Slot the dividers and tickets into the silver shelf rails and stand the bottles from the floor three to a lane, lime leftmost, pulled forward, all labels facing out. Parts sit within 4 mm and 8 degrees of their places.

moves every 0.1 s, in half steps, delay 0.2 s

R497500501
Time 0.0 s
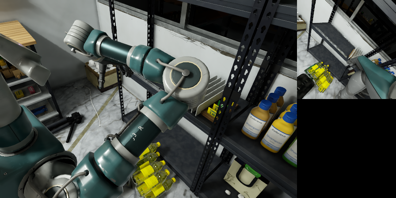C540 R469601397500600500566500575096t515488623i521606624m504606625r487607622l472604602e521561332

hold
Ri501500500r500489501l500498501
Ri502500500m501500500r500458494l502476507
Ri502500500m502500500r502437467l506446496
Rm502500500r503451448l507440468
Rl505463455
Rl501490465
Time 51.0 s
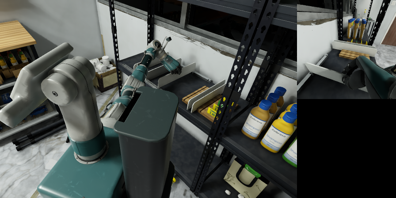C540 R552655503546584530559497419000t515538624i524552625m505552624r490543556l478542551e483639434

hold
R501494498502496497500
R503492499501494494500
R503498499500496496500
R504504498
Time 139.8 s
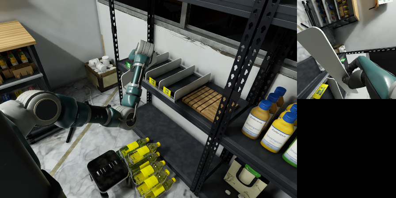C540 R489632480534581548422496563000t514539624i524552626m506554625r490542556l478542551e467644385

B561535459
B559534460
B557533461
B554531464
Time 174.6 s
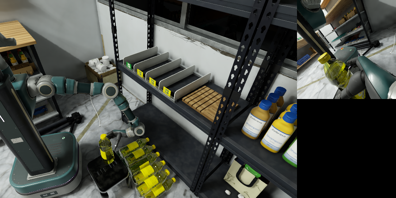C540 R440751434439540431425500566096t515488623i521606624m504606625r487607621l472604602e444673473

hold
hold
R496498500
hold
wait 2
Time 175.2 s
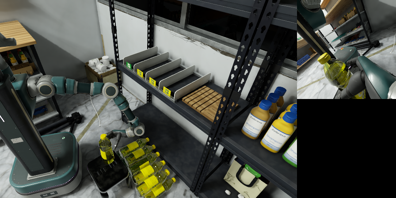C540 R439751434439540431425500566096t515488623i521606624m504606625r487607621l472604602e444672473

R495502497t500510501i500495501m500494500r500494500l500496502
R489504491i500490501m500490500r500489500l500493504
R485504486t500514502i500495501m500497500r500494500l500496502e498512503
R484504484t500502500m500499500l500502499
R486504487t500502500i500499500m500499500r500498500l500499500
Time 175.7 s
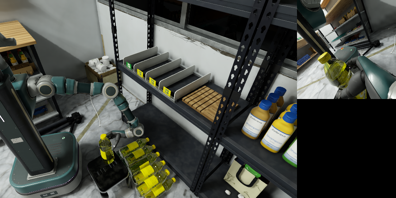C540 R438752432439540431425500566086t515497624i521598625m504599625r487599621l472599605e444672473

R490504489t500512501i500492501m500495500r500494500l500496502
Rt500502500i500499500m500498500r500498500l500499501
Rt500504500i500497500m500495500r500495500l500496502
Rt500495499i500493499m500490500r500490500l500492503
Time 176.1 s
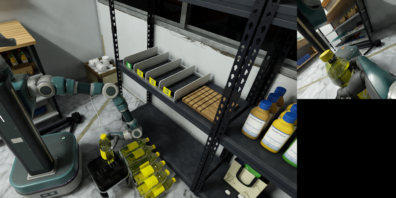C540 R435753430439540431425500566074t515506625i521594626m504597625r487595621l472597606e443673474

Ri500491500m500488500r500488500l500489503
Ri500491500m500488500r500488500l500490501
Rt500502500i501500500m500499500r500499500l500497500
Rt501518500i500494500m500498499r500498500
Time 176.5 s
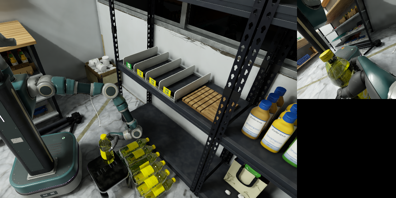C540 R435753430439540431425500566070t515502624i521587626m504587626r487586621l473587609e443673474

Rt502533497i500488499m500495499r500496500
Rt502539493i499481498m500490498
Rt502537493r501494500
Rt502538492i500478497m500486498r501493499l500495500
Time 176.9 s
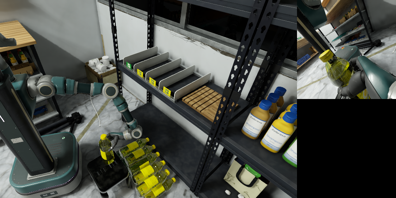C540 R435753430439540431425500566062t516508625i521585626m504586625r487585622l472586609e443673474

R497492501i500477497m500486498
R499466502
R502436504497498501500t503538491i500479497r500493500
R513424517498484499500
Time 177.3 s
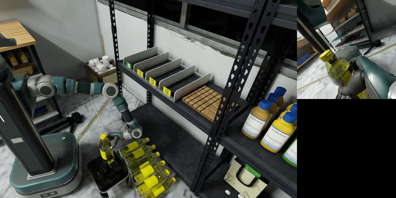C540 R435752430439540431425500566060t514509625i521583626m503584625r487584621l473581609e444673474

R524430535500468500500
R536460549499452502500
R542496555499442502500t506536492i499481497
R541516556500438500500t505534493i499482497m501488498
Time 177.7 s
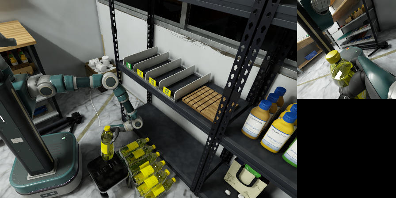C540 R439738434452539422415500553058t513510624i521582626m503585625r487584622l472581609e445657477

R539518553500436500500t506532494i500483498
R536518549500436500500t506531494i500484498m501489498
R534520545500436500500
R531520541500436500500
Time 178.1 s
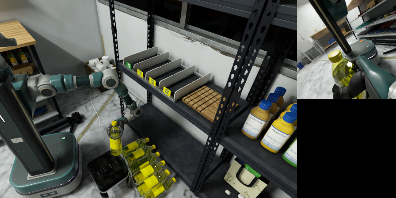C540 R450742445492539408400500509058t514510624i520582625m503584625r487583622l472581609e445654478

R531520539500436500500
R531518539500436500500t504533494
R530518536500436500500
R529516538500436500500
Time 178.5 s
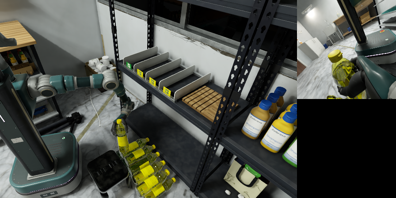C540 R461748455540540417410500456059t514510624i520582625m503584625r487583622l472581609e444659481

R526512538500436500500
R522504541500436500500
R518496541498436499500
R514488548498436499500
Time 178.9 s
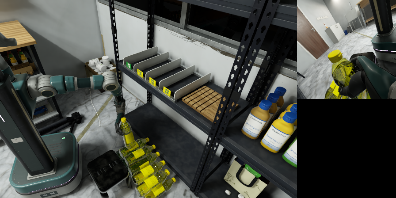C540 R468752465574540445440500420059t514510624i520582625m503584625r487583622l472581609e443662482

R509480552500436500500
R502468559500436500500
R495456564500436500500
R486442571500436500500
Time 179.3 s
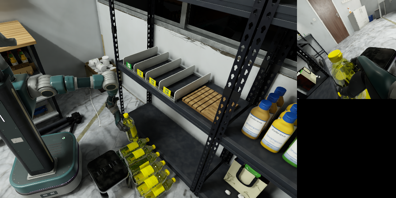C540 R471748478591540485484500401058t514510624i520582625m503584625r487583622l472581609e444659481

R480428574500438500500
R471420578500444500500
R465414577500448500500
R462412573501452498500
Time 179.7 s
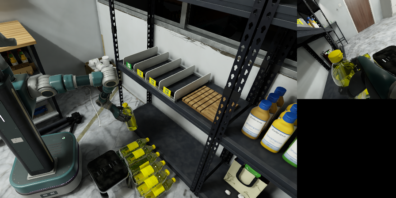C540 R468737494589540523525500403058t514510624i520582625m503584625r487583622l472581609e445653479

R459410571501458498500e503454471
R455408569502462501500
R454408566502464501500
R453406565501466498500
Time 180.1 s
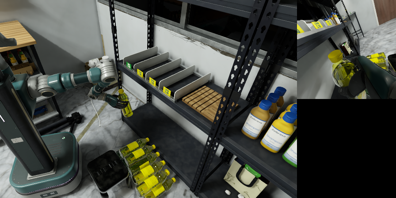C540 R458716513574541554559500419058t514510624i520582625m503584625r487583622l472581609e445639473

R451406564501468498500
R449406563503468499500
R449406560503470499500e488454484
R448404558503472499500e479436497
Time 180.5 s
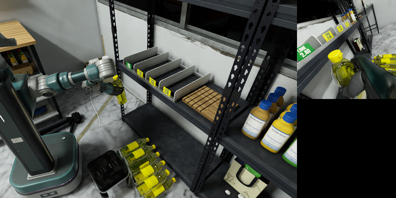C540 R448696528559541570577500436058t514510624i520582625m503584625r487583622l472581609e444630468

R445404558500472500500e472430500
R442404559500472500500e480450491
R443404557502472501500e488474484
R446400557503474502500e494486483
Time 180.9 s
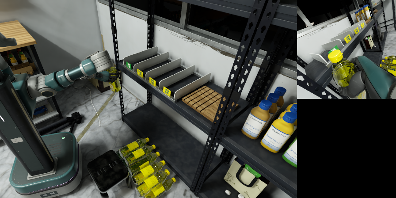C540 R435677542543541580588499453058t514510624i520582625m503584625r487583622l472581609e440618467

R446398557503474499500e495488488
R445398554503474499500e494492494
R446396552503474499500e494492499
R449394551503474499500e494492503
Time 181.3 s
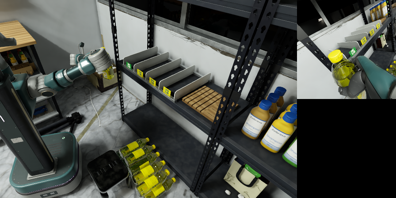C540 R424657555527541587595500470058t514510624i520582625m503584625r487583622l472581609e439616465

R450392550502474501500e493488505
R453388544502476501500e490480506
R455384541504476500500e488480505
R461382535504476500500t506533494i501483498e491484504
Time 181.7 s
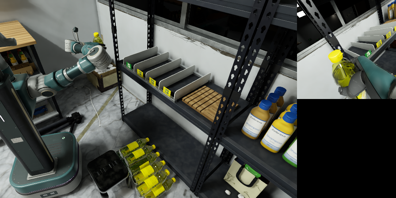C540 R414638565513542590599500486058t514510624i520582625m503584625r487583622l472581609e438614466

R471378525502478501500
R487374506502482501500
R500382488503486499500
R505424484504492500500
